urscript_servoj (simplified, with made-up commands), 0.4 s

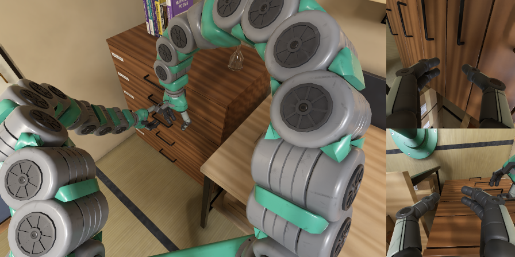R joints -33 8 19 24 -39 21 -1, 550 -56 903, 0 0 -100, 79 61 0, 41, tips 0 -30 145, 12 28 146, -12 28 147. L joints -21 18 28 24 76 9 25, 746 21 746, 52 -64 -57, 35 -45 82, 42, tips 0 30 146, 12 -28 146, -12 -28 146. Camera 26 -14 1488, 64 -12 -76, -19 -98 0
right: servoj([-0.5795, 0.1353, 0.3237, 0.4179, -0.6735, 0.3620, -0.0120])
right: rq_move(173)
right: set_thumb([0.000, -0.030, 0.145])
right: set_index([0.012, 0.028, 0.146])
right: set_middle([-0.012, 0.028, 0.147])
left: servoj([-0.3661, 0.3174, 0.4849, 0.4172, 1.3187, 0.1548, 0.4436])
left: rq_move(171)
left: set_thumb([0.000, 0.030, 0.146])
left: set_index([0.012, -0.028, 0.146])
left: set_middle([-0.012, -0.028, 0.146])

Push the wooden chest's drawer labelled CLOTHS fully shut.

right: servoj([-0.5790, 0.1352, 0.3226, 0.4182, -0.6736, 0.3618, -0.0102])
right: rq_move(172)
right: set_thumb([0.000, -0.029, 0.145])
right: set_index([0.012, 0.029, 0.146])
right: set_middle([-0.012, 0.029, 0.147])
left: servoj([-0.2956, 0.3058, 0.4777, 0.4348, 1.2755, 0.1509, 0.4389])
left: rq_move(164)
left: set_thumb([0.000, 0.032, 0.145])
left: set_index([0.012, -0.031, 0.146])
left: set_middle([-0.012, -0.030, 0.146])
